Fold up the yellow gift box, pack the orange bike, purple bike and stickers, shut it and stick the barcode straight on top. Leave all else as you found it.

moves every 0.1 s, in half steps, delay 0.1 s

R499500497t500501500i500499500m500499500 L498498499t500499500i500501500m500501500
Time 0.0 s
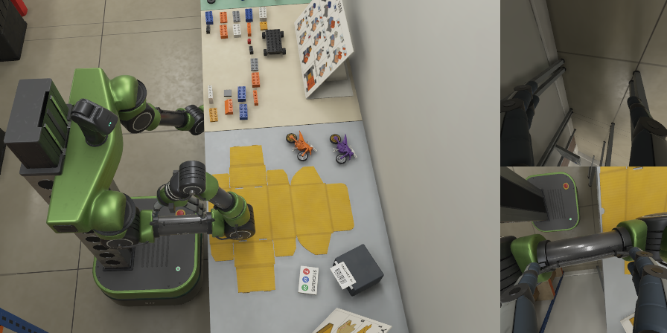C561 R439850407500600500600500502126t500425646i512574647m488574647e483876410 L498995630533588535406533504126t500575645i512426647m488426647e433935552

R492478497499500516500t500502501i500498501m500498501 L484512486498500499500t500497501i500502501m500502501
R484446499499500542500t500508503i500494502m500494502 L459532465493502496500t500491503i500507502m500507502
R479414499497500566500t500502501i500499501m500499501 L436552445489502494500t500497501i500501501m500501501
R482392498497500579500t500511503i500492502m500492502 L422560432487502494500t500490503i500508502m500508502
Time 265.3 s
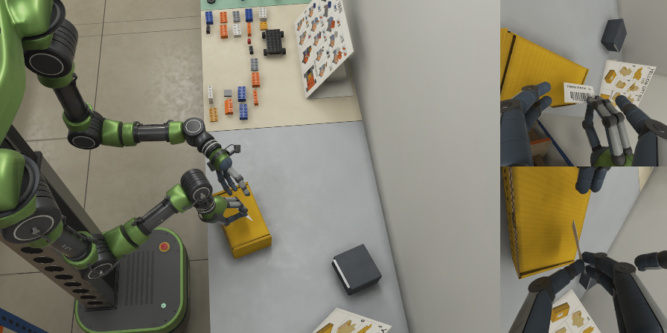C561 R486861410568571519552435555000t500495644i512505646m488506646e386827364 L485857429547565440545424453095t500556645i512445646m488445647e364827470

hold
R500510506502504501500
R504522512504506501500
R507532517504508501500
R508536515506508502500
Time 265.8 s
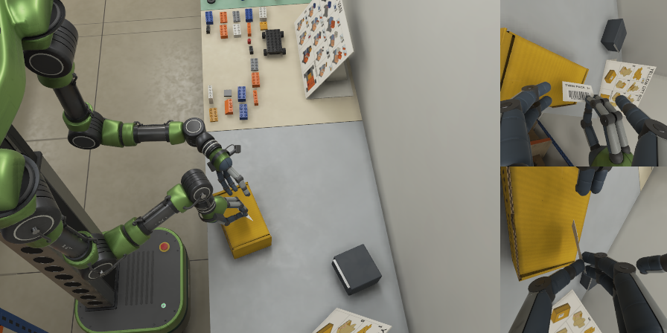C561 R487863411568571519553434553000t500495644i512505646m488506646e386827365 L485857429547565440545424453095t500556645i512445646m488445647e364827470

R504534508
R496532499502504501500
R492528491
R489528488 L499500496498500499500
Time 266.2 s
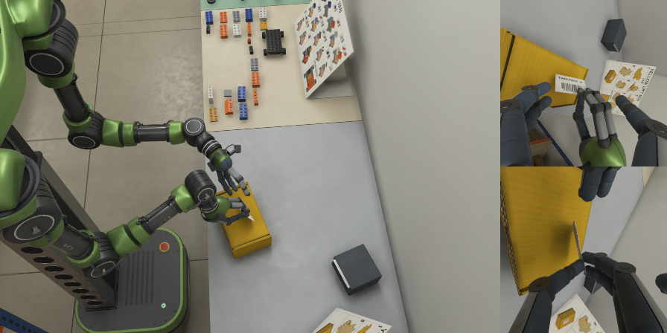C561 R487868413568571518555434551000t500495644i512505646m488506646e387827365 L485857429547565440545424453095t500556645i512445646m488445647e364827470

R489526488 L507508479497500497500
R489528488 L515518461494500494500
R491526489 L522526446492500493500
R492526487 L526532441492500493500
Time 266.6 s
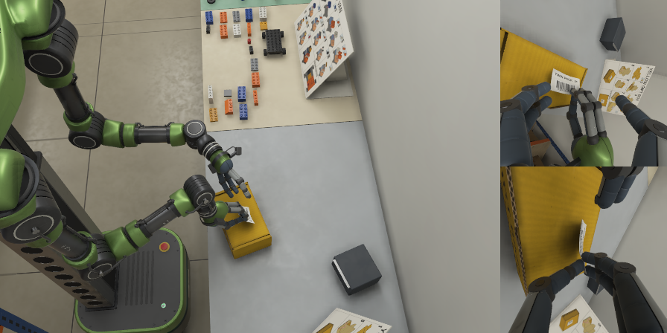C561 R486873411568571517556434550000t500495644i512505646m488506646e385827364 L486859425548562438544422455095t500556645i512445646m488445647e367827470

R492526487 L523538442493500496500
R489526488 L520542448
R492518491 L513542462
L505536478
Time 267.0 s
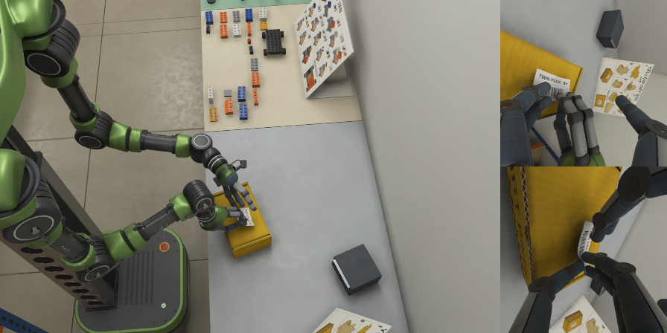C561 R485877409568571518556434550000t500495644i512505646m488506646e383827363 L490865416549559436542419458095t500556645i512445646m488445647e372827470

L501530492
Rt500515493i500484491m500482490 L499526497
R497498501t500505498i500494497m500494497 L498518499
R499496502t500499500i500501500m500501500
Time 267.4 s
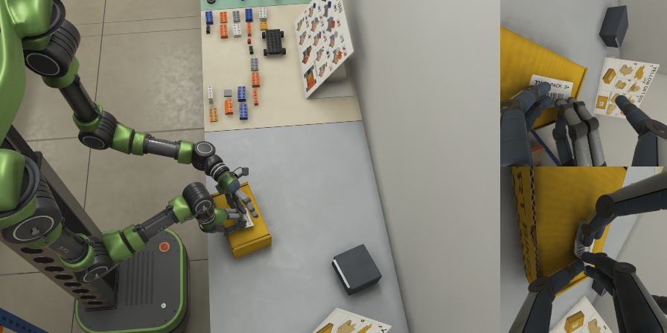C561 R485878408568571518556434550000t500494644i512506646m488506646e383827362 L491870414550559436542419458094t500556645i512445646m488445647e374827470

R501494503t500498500i500502500m500502500
R501494503t500500499i500500499m500500499 Lm500498500
R503494503t500499500i500501500m500501500
R503494503t500497500i500504500m500504500 Li500497500
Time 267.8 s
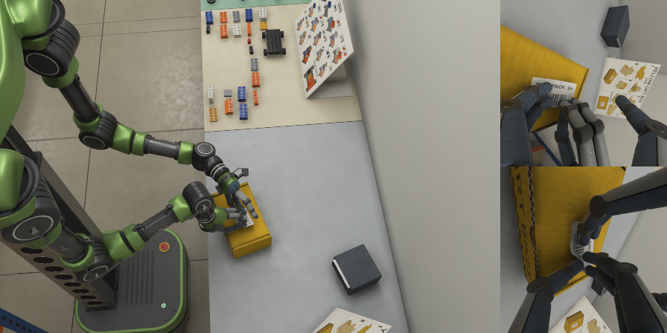C561 R485878409568571517556434551000t500492644i512507646m488508646e383827363 L491870414549559436542420458092t500556645i512447646m488447647e374827470

R501494503t500490501i500511501m500509501 Li500496500m500496499
R501494503t500492501i500506501m500505501
R501494503t500487500i500508500m500508500 Li500495500m500495499
R501494503t500489500i500505500m500506500 Lm500496500
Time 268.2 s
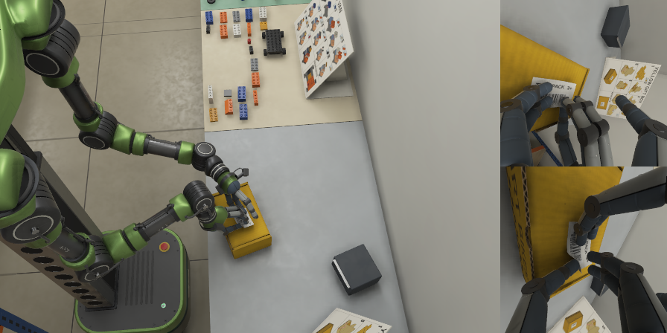C561 R486877409568571518556434550014t500483645i512515647m488514647e384827363 L491870414549559436542420458093t500556645i512447646m488446646e374827470

Rt500490500 Li500494500m500496500
Lm500496500
Rt500498500 Li500494500m500496500
Rt500501500 Li500493500m500496500
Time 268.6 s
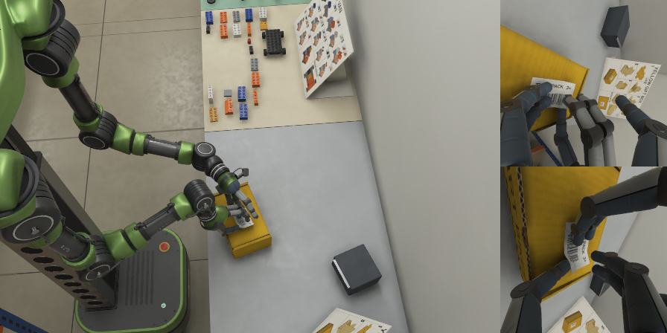C561 R486876410568571518556434550030t500472645i512519646m488519647e384827363 L491870414550559436542420458094t500556645i512447647m488445647e374827470

Rt500503500
R498498499t500504500 Li500493500
Rt500504500 Li500492499
R494498498t500504500
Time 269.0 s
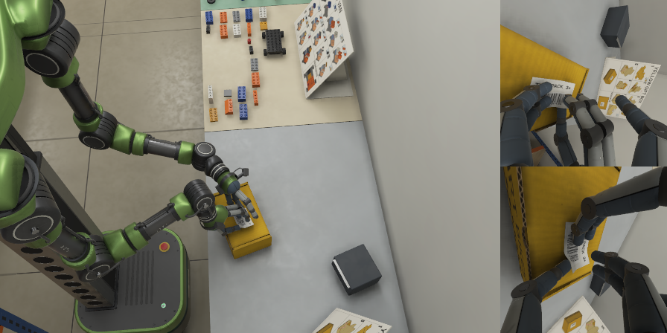C561 R486876410568571518556434550028t500474645i512519647m488520647e384827363 L491870414550559436542420458094t500556645i512446647m488445647e374827470

R490498492
R485498487t500503500 Li500491499
R482496484t500503500
R479490470t500504499
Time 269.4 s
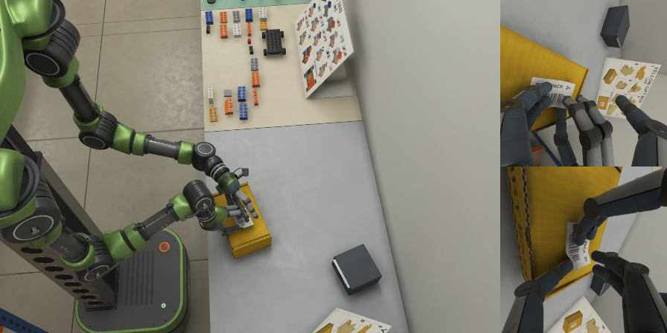C561 R485877409568571518555434550025t500477646i512519647m488520647e383827362 L491870414549559436542420458094t500556645i512446647m488444647e374827470

R477478448 Li500490498
R480474432t500500499i500503500m500503500 L500504494
R490478429 L503504484504500501500i500489498
R498484432t500495500i500505500m500504500 L504504474507500504500m500496499
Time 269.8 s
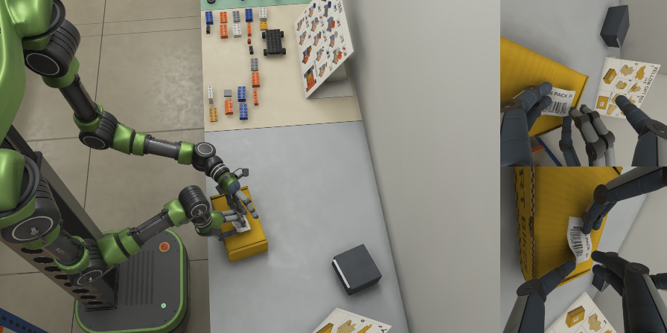C561 R482874401568571518556434550025t500479645i512521647m488521647e377827359 L491870414550559436542419458094t500556645i512446647m488445647e375827470

R504488436t500495500m500503500 L507506466510500508500
R506490439t500492500i500505500m500505500 L508506463509500509500m500500499
R507490441t500493500 L507506460511500510500i500491499m500501500
R507488441t500492500i500505500m500505500 L507508460511500510500
